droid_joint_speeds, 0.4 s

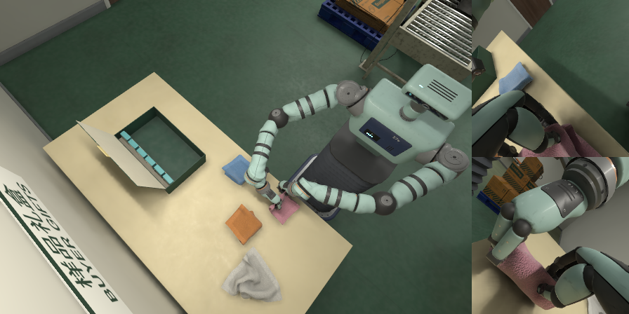R joints 58 45 -47 65 138 -79 -55, 560 -158 57, 1 26 -97, 1 97 26, 4, tips 15 33 103, 20 51 105, 4 50 105. L joints 91 4 -81 53 114 -70 -8, 478 -155 55, 0 26 -96, 2 96 26, 5, tips 7 -30 103, 14 -47 104, 3 -50 104. Torso joints 238. Base. Camera 964 -148 1257, -35 -23 -91, -68 73 7

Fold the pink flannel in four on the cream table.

[-0.05, -0.01, 0.01, -0.10, 0.00, -0.05, -0.10, 1.00, 0.000, 0.000, 0.000, 0.000, 0.000, 0.000, 0.000, 0.000, 0.000, -0.06, -0.20, 0.04, -0.31, -0.02, 0.05, -0.18, 1.00, 0.000, 0.000, 0.000, 0.000, 0.000, 0.000, 0.000, 0.000, 0.000, 0.000, 0.000, 0.000, 0.000]
